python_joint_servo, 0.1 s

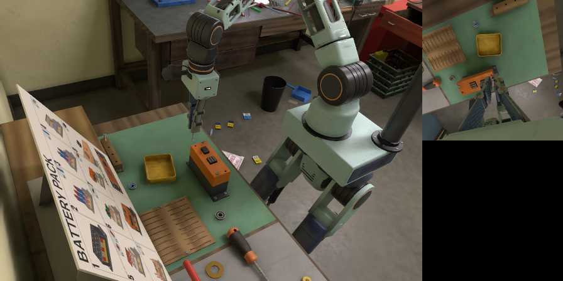R joints 89 45 85 121 -51 65 -154, 388 -166 172, 1 -1 -100, -8 -100 1, 8. Torso joints 371. Base. Camera 790 469 795, -44 -60 -67, -85 51 11
arm.servo_j([1.551, 0.782, 1.480, 2.108, -0.895, 1.131, -2.693])
arm.gripper.move(0.008)
torso.move(0.371)
base.move(0.000, 0.000, 0.000)

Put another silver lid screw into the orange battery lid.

arm.servo_j([1.558, 0.815, 1.499, 2.136, -0.930, 1.142, -2.758])
arm.gripper.move(0.000)
